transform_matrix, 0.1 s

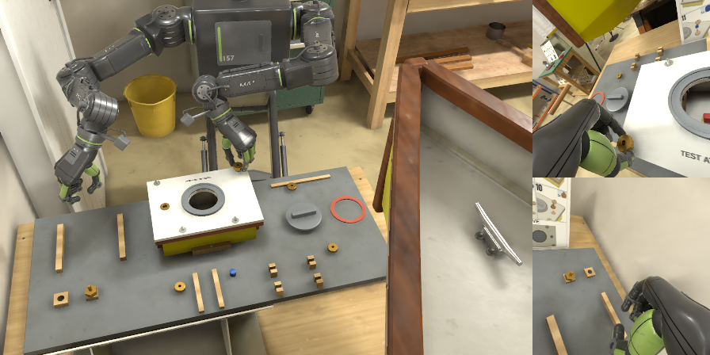R 588 -416 189, 0 0 -100, 66 -75 0, 10, tips 17 29 107, 17 65 108, 6 43 74, -10 40 66, -21 39 59. L 448 -43 134, 2 0 -100, -63 -77 -2, 10, tips 16 -28 124, 15 -63 126, 6 -44 74, -10 -40 65, -21 -39 59. Base. Camera 1475 -74 1095, -71 7 -70, 10 100 1
right matrix: 0.752 0.660 0.003 0.588 0.660 -0.752 0.003 -0.416 0.004 0.000 -1.000 0.189; gripper: 0.010; thumb: 0.017 0.029 0.107; index: 0.017 0.065 0.108; middle: 0.006 0.043 0.074; ring: -0.010 0.040 0.066; little: -0.021 0.039 0.059
left matrix: 0.774 -0.633 0.020 0.448 -0.634 -0.774 0.004 -0.043 0.013 -0.015 -1.000 0.134; gripper: 0.010; thumb: 0.016 -0.028 0.124; index: 0.015 -0.063 0.126; middle: 0.006 -0.044 0.074; ring: -0.010 -0.040 0.065; little: -0.021 -0.039 0.059
base: 0.000 0.000 0.000

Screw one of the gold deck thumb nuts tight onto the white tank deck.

right matrix: 0.752 0.659 0.003 0.587 0.659 -0.752 0.003 -0.416 0.004 0.000 -1.000 0.189; index: 0.018 0.065 0.108
left matrix: 0.422 -0.906 0.017 0.449 -0.906 -0.422 -0.002 -0.042 0.009 -0.015 -1.000 0.135; gripper: 0.000; thumb: 0.016 -0.041 0.122; index: 0.017 -0.051 0.122; middle: 0.006 -0.044 0.071; ring: -0.010 -0.040 0.062; little: -0.021 -0.039 0.056
